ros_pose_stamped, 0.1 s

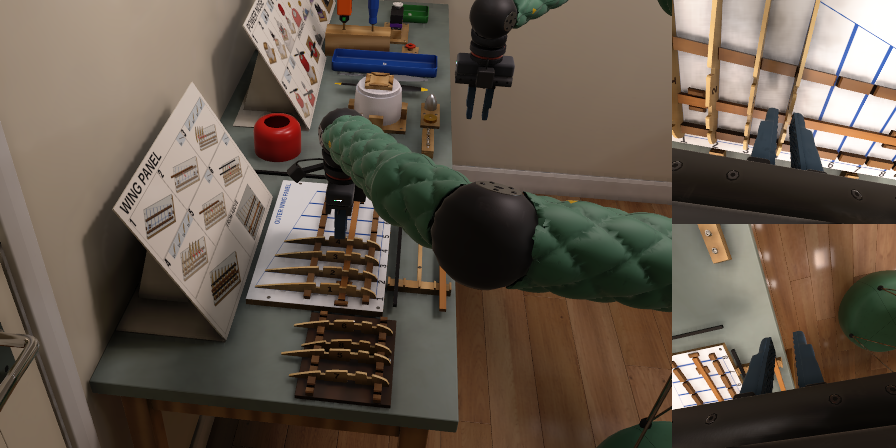R 658 -260 167, 0 1 -100, -98 -21 0, 21. L 847 66 50, 0 0 -100, 20 -98 0, 14. Camera 536 1076 878, 24 -75 -61, -95 -32 2
right_pose: {position: {x: 0.6582, y: -0.2602, z: 0.1674}, orientation: {x: -0.776, y: 0.630, z: 0.002, w: 0.004}}
right_gripper: {position: 0.0208}
left_pose: {position: {x: 0.8472, y: 0.0660, z: 0.0503}, orientation: {x: 0.995, y: 0.102, z: 0.001, w: 0.000}}
left_gripper: {position: 0.0138}

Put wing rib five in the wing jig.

right_pose: {position: {x: 0.6581, y: -0.2597, z: 0.1677}, orientation: {x: -0.776, y: 0.630, z: 0.002, w: 0.004}}
left_pose: {position: {x: 0.8339, y: 0.1055, z: 0.0702}, orientation: {x: 0.995, y: 0.103, z: 0.000, w: 0.000}}
